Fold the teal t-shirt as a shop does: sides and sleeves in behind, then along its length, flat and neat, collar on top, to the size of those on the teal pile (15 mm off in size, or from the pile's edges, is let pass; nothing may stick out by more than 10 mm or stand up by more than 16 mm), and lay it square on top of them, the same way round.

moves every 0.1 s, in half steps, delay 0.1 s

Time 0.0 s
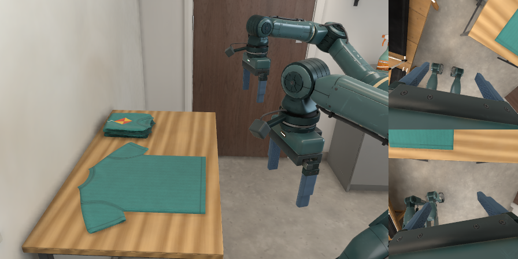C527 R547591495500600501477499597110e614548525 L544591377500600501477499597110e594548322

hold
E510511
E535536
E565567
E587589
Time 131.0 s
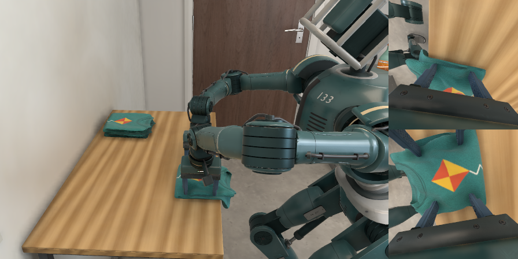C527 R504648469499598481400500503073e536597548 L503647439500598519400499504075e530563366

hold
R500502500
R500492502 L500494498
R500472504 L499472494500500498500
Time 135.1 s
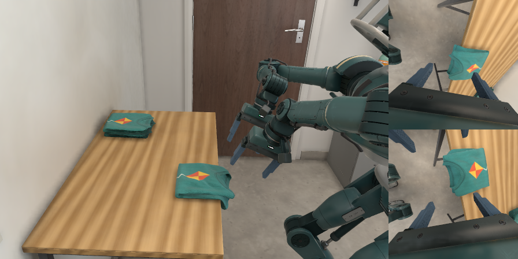C527 R538623469454587482411454503097e573586553 L537622438456587520411454503096e576546359

R492466497502500532504 L492466501502500532504e512480499
R492466497502500534500 L492468501502500534500
R492468497502500534500 L492466501500500534500
R492470499502500534500 L492468501500500534500
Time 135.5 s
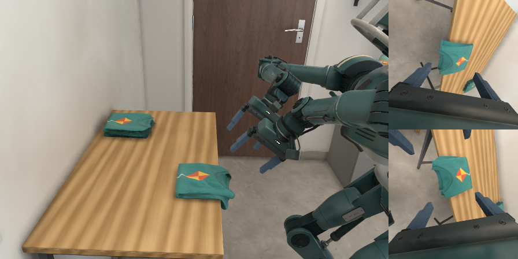C527 R536616469435574483425434502101e572584553 L535615438436574521425434503100e577543359

R494470501502500534504 L494470501502500534505
R494472501502500534500 L496472500502500534500
R496474500502500534500 L496472500502500534500e495500511
R496476500500500530500 L496476500502500532500
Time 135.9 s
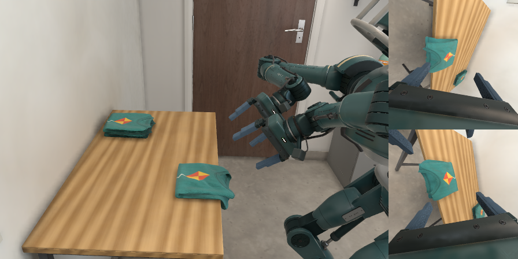C527 R535610469419556484443418502105e572583553 L534609438420556522443418502105e577543360

R498478500502500530504 L498478500502500530503
R498480500501500528500 L500480500501500528500
R498484498501500526500e497498494 L500482502501500526500
R498488500501500522500 L498486500501500522500
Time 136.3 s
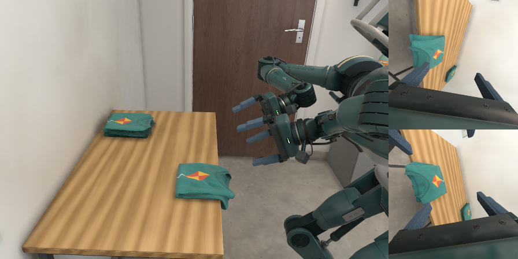C527 R535605469409538484461408501109e572584552 L534604439410538522461408501108e574545363

R500490500500500518500 L500492500500500518500
R500494502501500510500 L500494498
L500498500
R500500500
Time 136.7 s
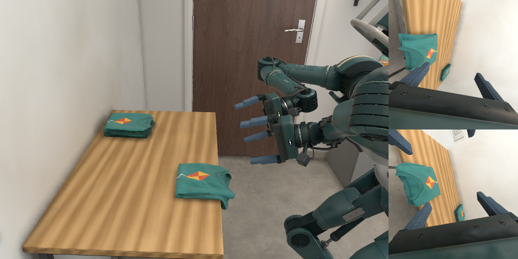C527 R535604469406530484469405501109e571584552 L534603438407530522469405501108e573546364

hold
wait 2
R500502500 L500502500
R500510500e500510498 L500510500e500504504
R500522500e500520498 L500522500e500516504
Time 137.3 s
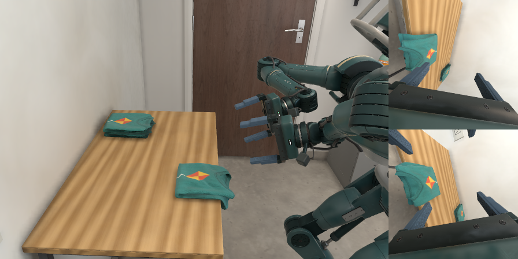C527 R535604469406530484469405501109e571585552 L534603438407531522469405501108e572546365

R500532500e500532498 L500532500e502532502
R500540500e500540498 L500542500e500542500
R500550500e500548500 L500550500e496550502
R500554500e500550500 L500554500e494550503
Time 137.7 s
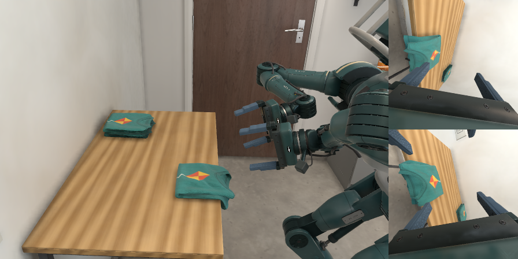C527 R535612469406531484469405501109e571593552 L534611439407531522469405501108e572554365

R500548500e500548500 L500548500e496548502
R500542500e500544500 L500542500e500542500
R500542500e500542500 L500540500e500542500
R500542500e500540500 L500542498e500542500
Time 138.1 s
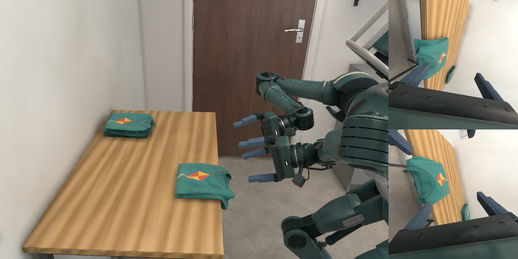C527 R535622469406530484469405501109e571603552 L534621439407531522469405501108e572564366

R500538500e500538500 L500538500e500540500
R500536500e500538500 L500536500e502538500
R500540500e500540500 L500540500e500540500
R500542500e500540500 L500540500e500540500
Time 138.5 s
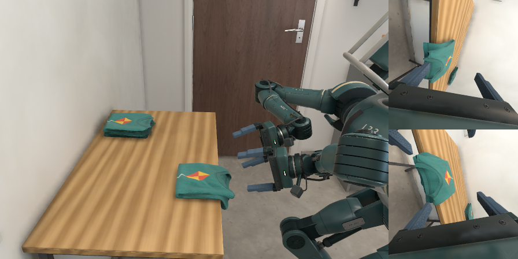C527 R535630469406530484469405501109e571611552 L534629439407531522469405501108e572572366

R500538500e500538500 L500538500e500538500
R500536500e500538500 L500536500e502536500
R500538500e500538500 L500538500e502538500
R500542502e500542500 L500542500e500542500
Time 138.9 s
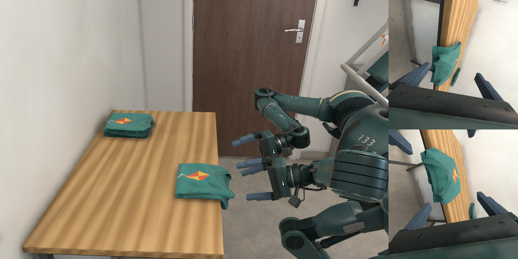C527 R535638469406531484469405501109e571619552 L534637439407531522469405501108e572580366

R500542500e500542500 L500542500e500542500
R500538500e500540498 L500538500e500540500
R500538500e500538498 L500538500e500540500
R500540500e500538500 L500540500e500540500
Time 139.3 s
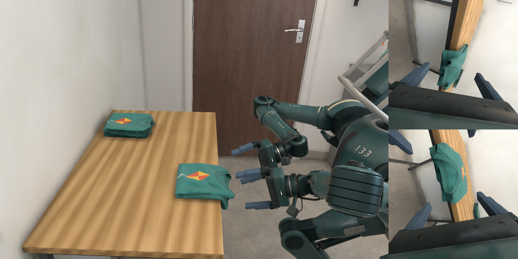C527 R535647469406530484469405501109e571628552 L534646439407531522469405501108e572589365

R500536500e500536498 L500536500e504536500
R500526500e500532498 L500526500e508530497
R500516500 L500516500e506520497
hold
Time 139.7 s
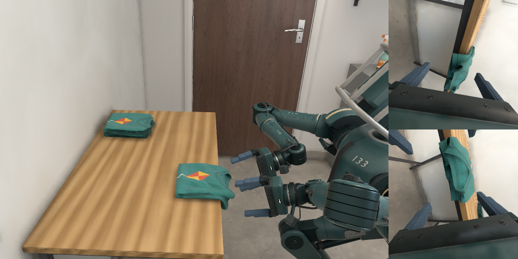C527 R535653469406531484469405501109e571634552 L534652439407531522469405501108e573595365

hold
hold
hold
hold
R488494501 L488494499
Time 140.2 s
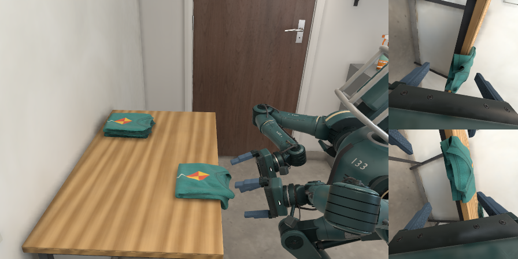C527 R535654469406531484469405501109e571634552 L534653439407531522469405501108e573595365

R474488501 L474488501
R462484503 L462484501500500502500
R456484501 L456486501
R450486502498502500500 L450488502e507496493
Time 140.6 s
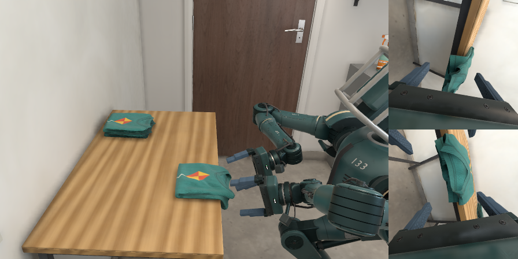C527 R529651469406531484469405501109e572632553 L528650439407530522469405501108e574595363

R448492504 L450492502e504496498
R450496504 L450498502
R452500502 L452502502
R458506501 L458506501
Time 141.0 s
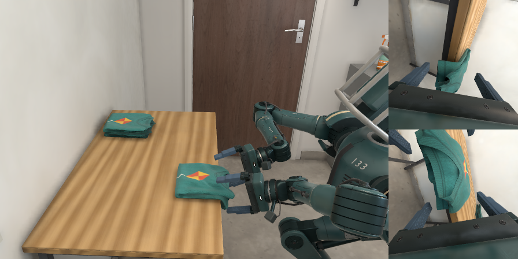C527 R519650469406530485469405502109e572632554 L517649439407530522469405501108e574595362

R466506502e498494500 L466506502
R480500500e498492500 L480498502
R492490501 L492492501
R500488500 L498488500
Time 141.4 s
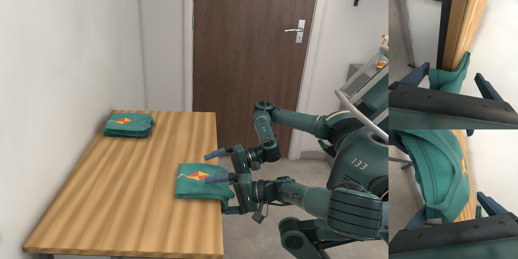C527 R512650470406530484469405501109e572631553 L511649439407530522469405501108e573596363

R500490500 L500490500
R502490500 L504490500
R506490499 L506490499
R508490499 L508490499
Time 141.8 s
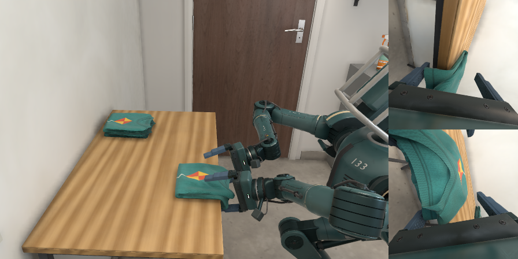C527 R513648470406530484469405501109e572630553 L512647439407530522469405501108e574595362

R510492499 L508492499
R510494501 L510494499
R510492501 L510492501e506488501
R508490501 L510490501
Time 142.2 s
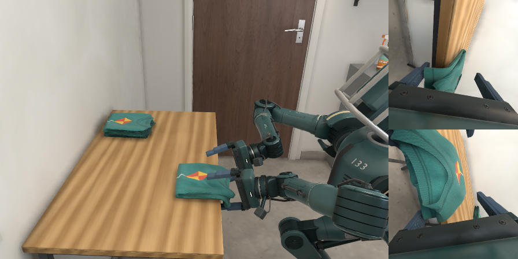C527 R515646470406530484469405501109e573629554 L514645439407530522469405501108e575594362

R510488499 L510488501
R510488499 L510488499
R510488499 L508488499
R508486499 L506486499
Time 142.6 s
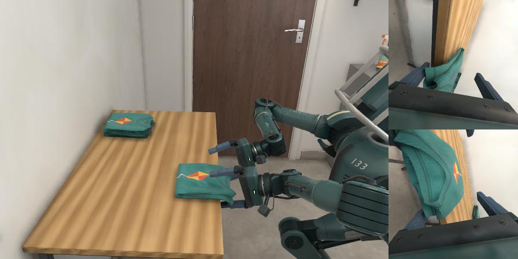C527 R517644469406530484469405502109e573628554 L516643439407530522469405501108e577592361

R506484499 L506484499
R504484500 L504484500
R504484500 L504484500
R502484500 L502484500
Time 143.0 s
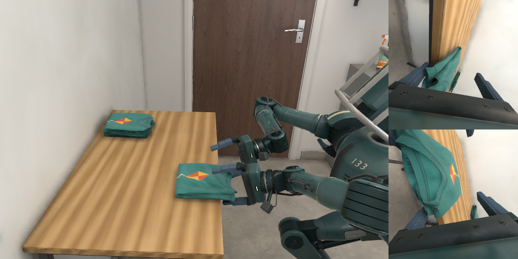C527 R518641469406530485469405501109e573626554 L517640439407530522469405501108e579590361

R500486500 L500486500
R500492500
hold
hold
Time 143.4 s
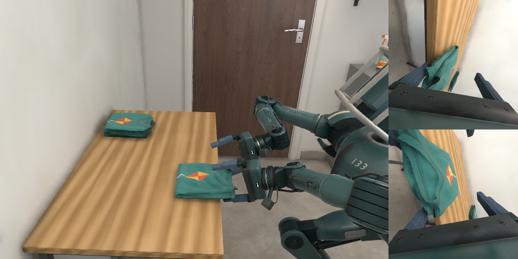C527 R518638469406530485469405501109e573625553 L517637439407530522469405501108e580589360

hold
R502504500500498500491 L504502501498500500492
R504506500500498502481 L508504501498500500482
R508508499 L510506501
R510508499500500500483 L510508499500500500483
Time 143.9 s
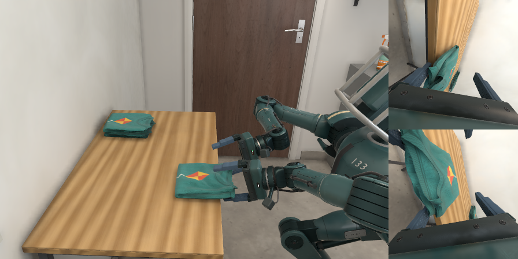C527 R519639469406530484470405501093e573626554 L518638439407530522470405502092e579589361

R510510499 L510508499e500496504
R508508501502500500489 L508508499500500500488
R508508501 L508508499
R508508499500500500489 L508510499500500498489
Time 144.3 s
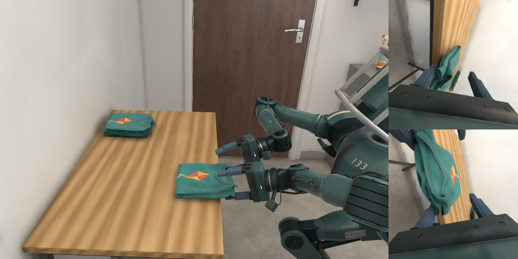C527 R521641469406530484470405501070e573627554 L520640439407530522470405502070e579589361

R506510499 L506510499
R504510500500500500494 L504510500500500500494
R502510500 L504510500
R502506500 L502506500
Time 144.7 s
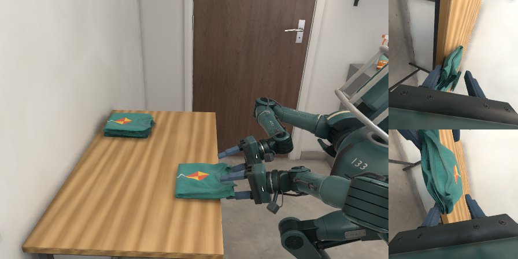C527 R522643469406530484470405501055e573628554 L521642439407530522469405502055e578590361

hold
L500502500
hold
hold
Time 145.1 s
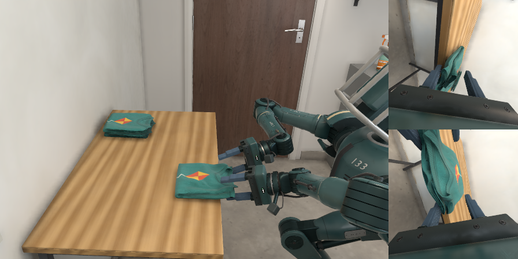C527 R522643469406530484470405501055e573628554 L521642439407530522469405502055e578590361

hold
R502506500500500498490 L500504500500500500490
R502510502500500498481 L502508500502500500481
R502512502 L502510500
R504512500500500500483 L502510500500500500473
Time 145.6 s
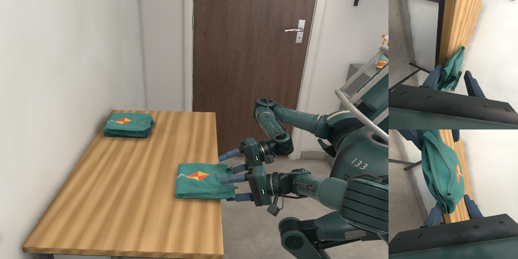C527 R522645469406531484469405501041e573629554 L522644439407530522469405501055e577591361

R504512500 L504510501
R504510500500500500493 L504510501500500500469
R502508500 L504508500
R502508500500500500490 L502508500500500500481
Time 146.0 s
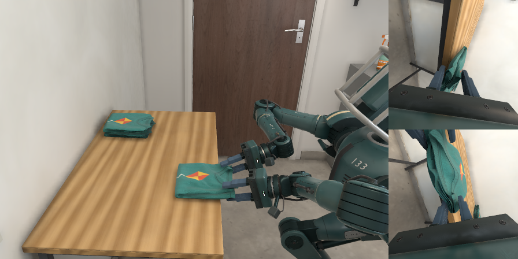C527 R523647469406531484469405501021e573630554 L522645439407530522469405501030e576592362

R502508500500500500490 L502508500
R502506500500500500497e500494500 L502508500500500500492
R502506500e500496498 L502506500
R502506500500500500495 L502506500
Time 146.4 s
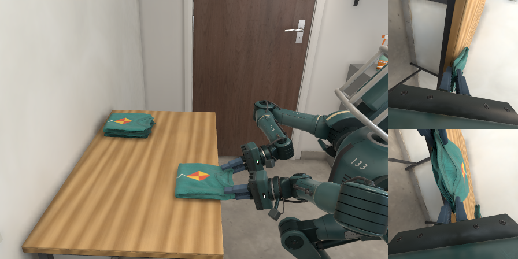C527 R524648469406530484469405501010e573630554 L523647439407530522469405501009e576593362

R502506500500500500495 L502506500
R502508500 L502506500
hold
hold
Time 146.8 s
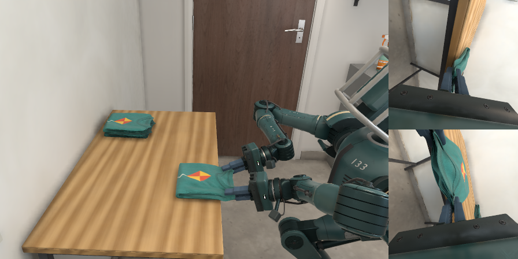C527 R524648469406529484470405501007e573631554 L523648439407530522469405501009e575594362

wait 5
L498502500
hold
hold
hold
R500504500 L500498500e502490504
R500496500e500490500 L500490500e502484504
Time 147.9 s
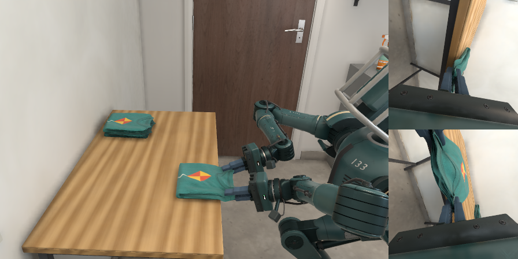C527 R524648469406529484470405501006e573630554 L523648439407530522469405501009e575593362

R502486500e500478500 L500478500e500476500
R500472500e500468500 L500468500e498468500
R500458500e500458500 L500458500e500458500
R500448502e500452500 L500450500e504452498
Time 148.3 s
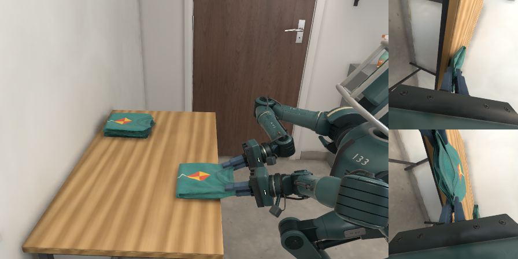C527 R524643469406530484469405501006e573624554 L523641439407530522469405501009e576587363

R500446500e500452500 L500446500e506452497
R500450500e500454500 L500450500e504454498
R500456500e500458498 L498456500e500458500
R500458500e500458500 L498458500e500458500
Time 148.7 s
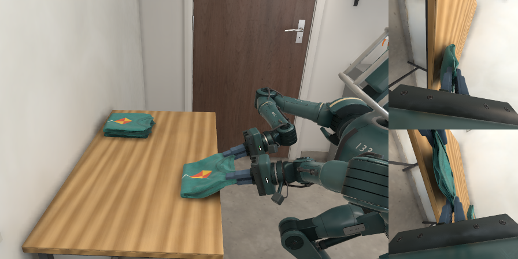C527 R524632469406530484469405501006e573615554 L523631439407530522469405501009e576577362

R500460500e500458500 L500460500e500458500
R500462500e500460500 L502462500e498460500
R500460500e500458500 L500458500e498458500
R500456500e500456500 L500456500e500456500
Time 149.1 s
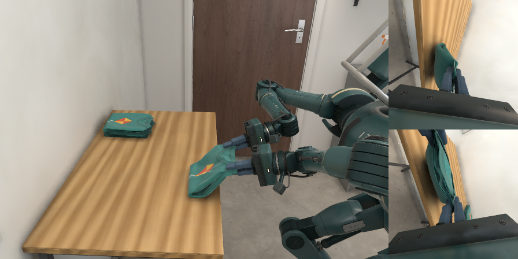C527 R524624469406531484469405501006e573606554 L523623439407530522469405501009e576568362

R500454500e500456500 L500456500e502456500
R500460500e500460500 L500460500e500460500
R500460500e500460500 L500458500e498460500
R500458500e500458500 L500458500e498458500
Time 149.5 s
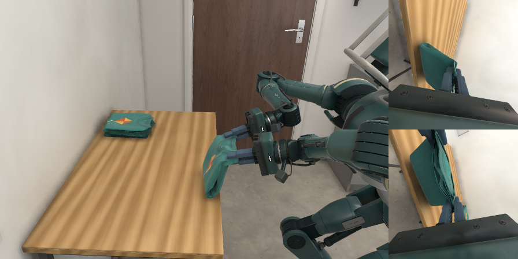C527 R524615469406531484469405501006e573597554 L523614439407530522469405501009e576560362

R500454500e500456500 L500454500e500456500
R500456500e500456500 L500458500e500456500
R500460500e500458500 L500460500e500458500
R500460500e500458500 L500460500e500458500
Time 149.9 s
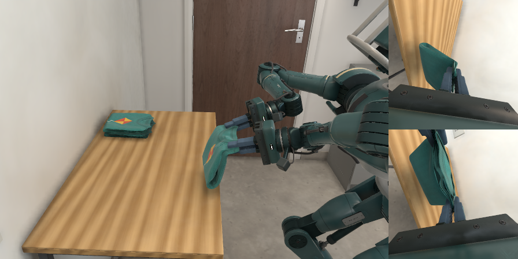C527 R524606469406531484469405501006e573588554 L523605439407530522469405501009e576550362

R500464500e500462500 L500462500e498462500
R500470500e500466500 L500470500e494464503
R500480500e500476500 L500480500e494476503
Le496490502
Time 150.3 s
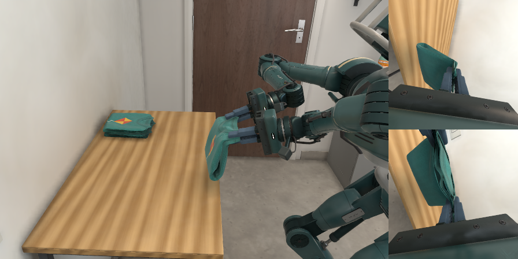C527 R524600469406531484469405501006e573581554 L523598439407530522469405501009e575543362

hold
hold
hold
hold
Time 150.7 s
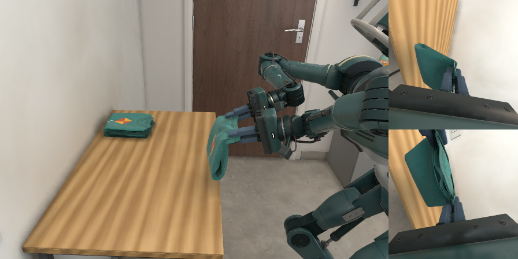C527 R524600469406531484469405501006e573581554 L523598439407530522469405501009e575543363

hold
hold
hold
hold
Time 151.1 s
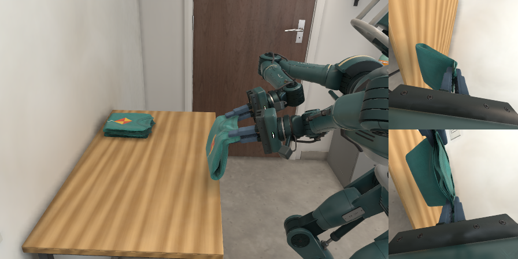C527 R524599469406531484469405501006e573581554 L523598439407530522469405501009e575543363

hold
hold
hold
hold
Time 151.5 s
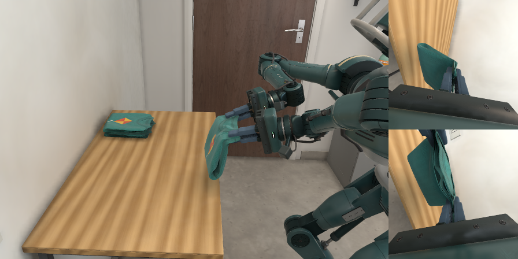C527 R524599469406531484469405501006e573581554 L523598439407530522469405501009e575543363

hold
hold
hold
hold
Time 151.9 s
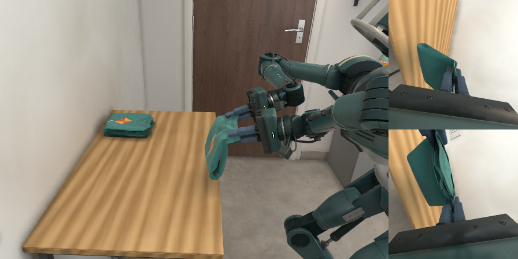C527 R524599469406531484469405501006e573581554 L523598439407530522469405501009e575543363

hold
hold
hold
B501500500
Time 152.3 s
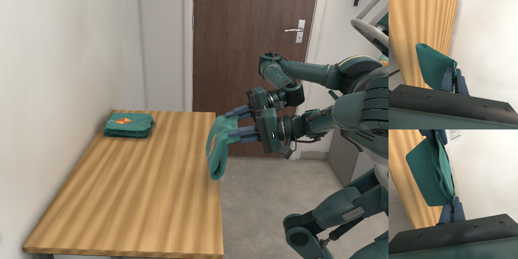C527 R524599469406531484469405501006e573581554 L523598439407530522469405501009e575543363

B502498500
B504494500
B506490500
L500500502 B509486500
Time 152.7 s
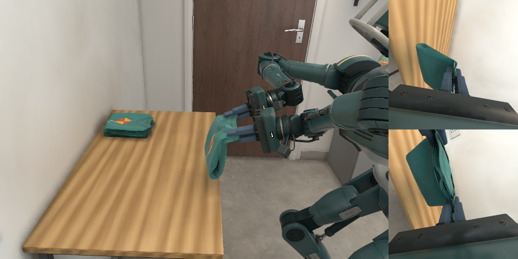C527 R523599471406531484469405501006e571581556 L521598441407530522469405501009e574543365

B511483500
B514479500
B516476499
B518473499
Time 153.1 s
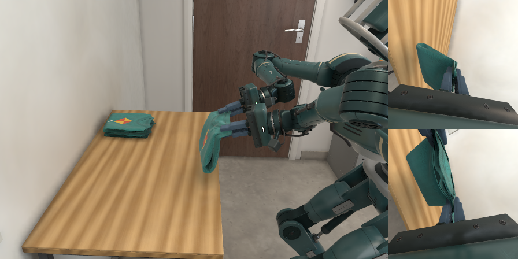C527 R517599480406531484469405501006e566581564 L516598450407530522469405501009e569543373

B520470500
B521468500
B523465500
B524464499
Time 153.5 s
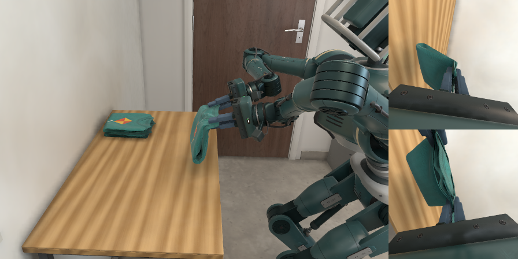C527 R509599494406531484469405501006e558581578 L508598463407530522469405501009e560543387

B525462499
B526461499
B526460500
B526459500
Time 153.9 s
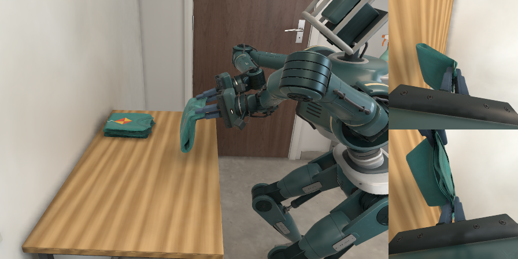C527 R499599510406531484469405501006e548581595 L498598480407530522469405501009e550543404

B527459500
B527460499
B526461499
B524463500
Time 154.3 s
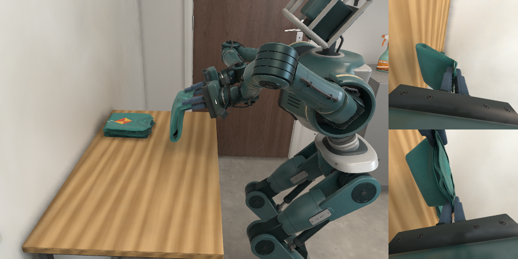C527 R488599528406531484469405501006e537581612 L487598498407530523469405501009e539543421

B523464500
B523465500
B521468499
B520470499
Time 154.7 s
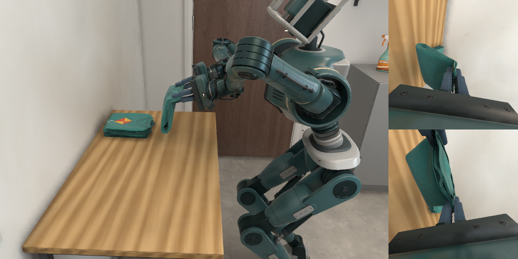C527 R479599543406531484469405501006e529581627 L478598513407530523469405501009e530543436

B518473499
B516476500
B513479500
B511483500
